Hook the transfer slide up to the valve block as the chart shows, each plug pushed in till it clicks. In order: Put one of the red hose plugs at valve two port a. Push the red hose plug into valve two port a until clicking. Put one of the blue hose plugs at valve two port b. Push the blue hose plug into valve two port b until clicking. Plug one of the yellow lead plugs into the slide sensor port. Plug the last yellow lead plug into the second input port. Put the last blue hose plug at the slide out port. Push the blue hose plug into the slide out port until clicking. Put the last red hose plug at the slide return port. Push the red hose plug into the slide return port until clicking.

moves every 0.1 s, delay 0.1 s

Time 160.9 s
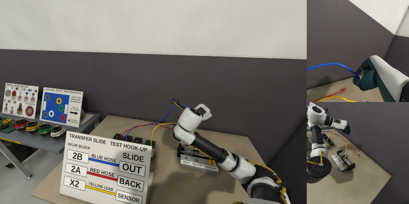C529 R560593378512578561579455541003t515535624i515560626m507545562r490544556l478542551e590605296 E469528

R487505479515506513500t503518493i503482493
R489509478514506513500
R491512478514505514500t503517494i503484494
R494518478513505515500
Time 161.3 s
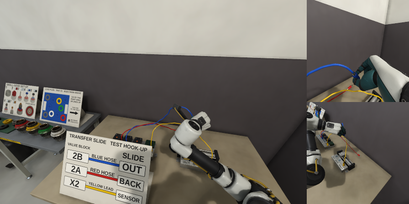C529 R556596370505566575589464526003t515535624i515560626m507545562r490544556l478542551e585616288 E469528

R496525477512505516500
R499534477509505517500
R501543479507505518500
R504550481504504517500
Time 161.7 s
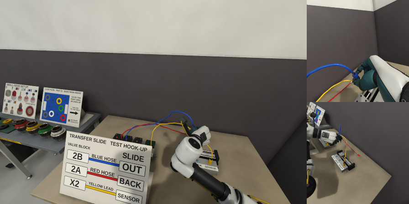C529 R556608362496555583597482516003t515535624i516560626m507545562r490544556l478542551e588621273 E469528

R506553483502504516500
R506550485500503512500
R504543489499502509500t503518493i503482493
R502535493499501505500t502517494i502483494
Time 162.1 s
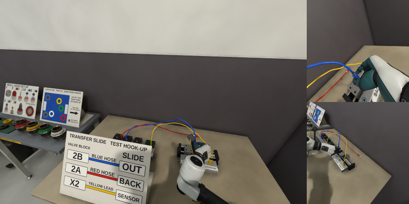C529 R558626356491553584599498512003t515535624i516560626m507545562r490544556l478542551e591620261 E469528

R500527496499500503500
R498515498
R498505499
hold
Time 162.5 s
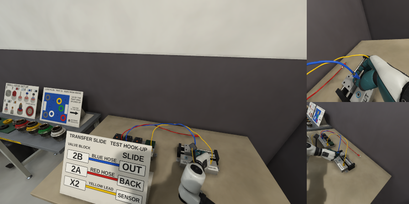C529 R559636355489553584599502512002t515535624i515560626m507545562r490544556l478542551e589622253 E469528

hold
hold
hold
R497499501
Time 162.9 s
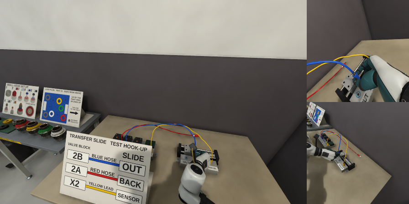C529 R559636355489553584599502512002t515535624i515560626m507545562r490544556l478542551e589622253 E469528

R497499502
hold
hold
hold
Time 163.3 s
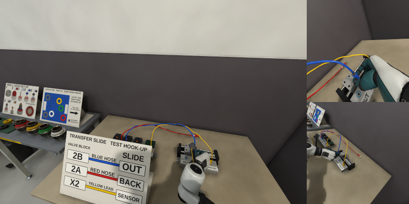C529 R558636355489553584599502512002t515535624i515560626m507545562r490544556l478542551e589623253 E469528

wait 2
R498499500
R496501500501500500500t503516495
R490507501503500500500
R485511501505500500500
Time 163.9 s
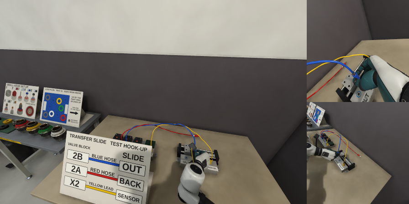C529 R558636355489553584599502512003t515535624i515560626m507545562r490544556l478542551e588623253 E469528

R482513502506500500500
R484513502506500500500
R486514502
R490513501
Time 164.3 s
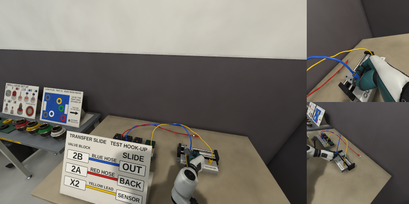C529 R552642356489546588599501511003t515535624i515560626m507545562r490544556l478542551e573633246 E469528

R494508501
R497505500
R499503500
R499503499
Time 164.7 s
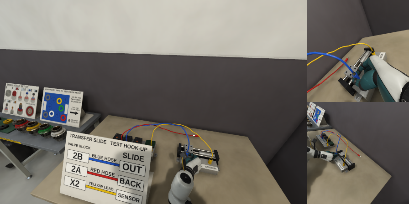C529 R550645356489546588599501512003t515535624i515560626m507545562r490544556l478542551e570634245 E469528

R499502500
R499502500
R499502500
R499502500t502518493i503482493
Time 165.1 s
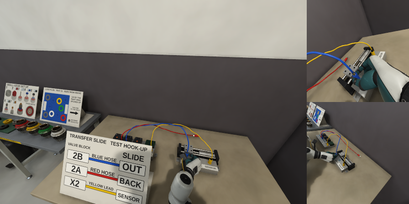C529 R550646356489546588599501512003t515535624i515560626m507545562r490544556l478542551e570634245 E469528

hold
Rt503521492i504479492
Rt503524490i505475489
Rt503527488i505472487
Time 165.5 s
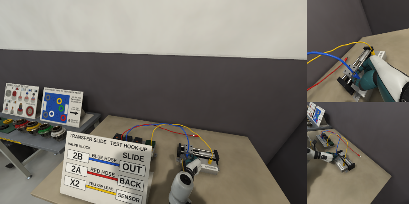C529 R550647356489546588599501512002t516536624i516560626m507545562r490544556l478542551e570634245 E469528

Rt504532485i506468484
R498503500t504533484i507467483
R499506500
R499507500
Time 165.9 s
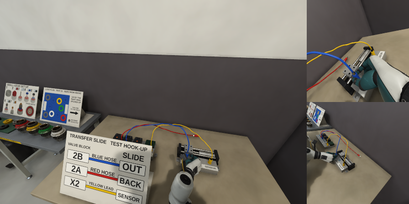C529 R550647356489546588599501512002t516536624i516560626m507545562r490544556l478542551e570634244 E469528

R499508501
R499506501
R499507501
hold
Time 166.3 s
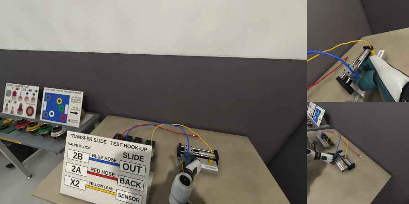C529 R550649357489545589599501512001t516536624i516560626m507545562r490544556l478542551e570634244 E469528

R499504500
R499502500
R498500500
R498499501
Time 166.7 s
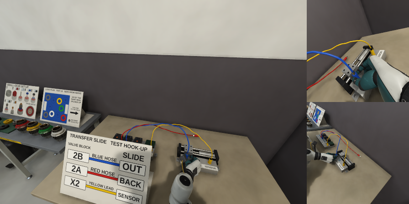C529 R551649357489545588599501512002t517536624i516560626m507545562r490544556l478542551e570634244 E469528

hold
hold
hold
Rt501519493i503480492
R498499500t500502500i500498500
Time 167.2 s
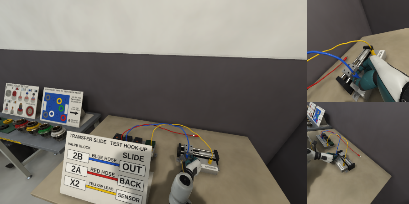C529 R550649356489546588599501512002t516536624i515560626m507545562r490544556l478542551e570634244 E469528

R499497500t500498500i500502500
R500495500t500497500i499504500
R500491500t500494499i500505499m500500502r500499502l500499501
R500488500t500498500i500501500m500499505r500498504l500498503
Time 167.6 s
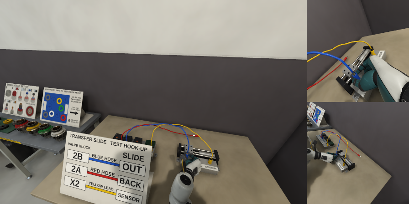C529 R551647356489546588599501512008t516532624i515564626m507545563r490543556l478542551e571634244 E469528

R499488500i500498500r500498504l500499504
R499490500m500499506r500499504
R498494500m499499505r500499505l500500503
Rm499500505r500499505
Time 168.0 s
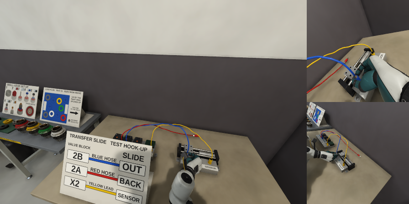C529 R551644356489546588599501512007t516531624i515563626m507544569r490541561l478541555e572633245 E469528

R499498500m500499503r500499503
Rt500505500i501494500m500500503r500500502l501499503
hold
Rt499505500i501493500r500500501
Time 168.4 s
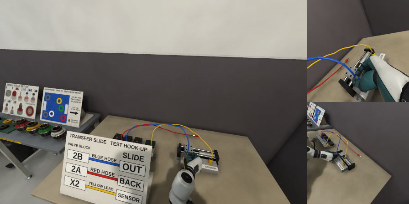C529 R551643356489546588599501512003t516533625i516560626m506543573r490540565l478540558e572633245 E469528

Rt499505500i500494500
Rt499501499i500497499
Rt501508497i502490496m500500499r500500499l500500499
Rt502516493i503483492m500500497r500500497l500500497
